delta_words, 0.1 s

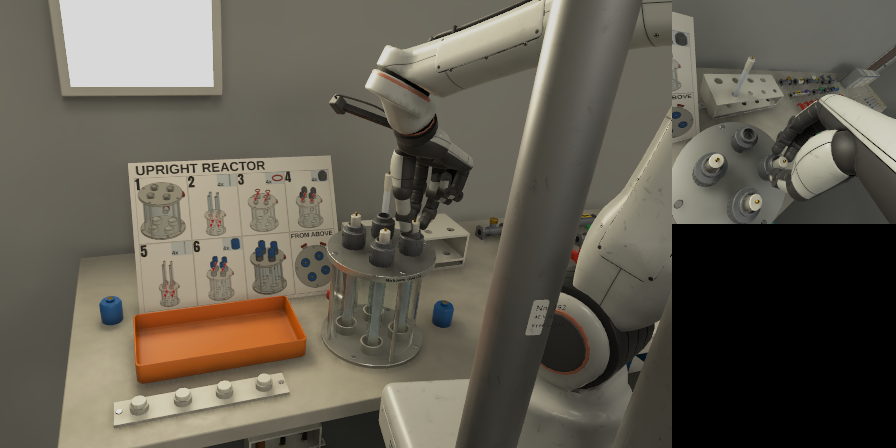R 160 389 871, 0 100 0, 58 0 82, 20, tips 21 45 177, 34 87 178, 9 86 177, -15 60 81, -32 58 74. Base. Camera 642, 3 42 91, 100 -7 0

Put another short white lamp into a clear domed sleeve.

R right 0 open 2t500500500i499502500m500505501r501497506l501498506 B500500500
